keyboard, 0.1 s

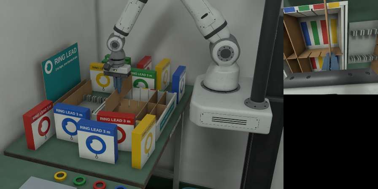R -103 642 1401, 1 100 3, -94 0 33, 2. Base. Camera 772, 0 43 90, 100 -1 0

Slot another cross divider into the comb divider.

> a1 f1 x2
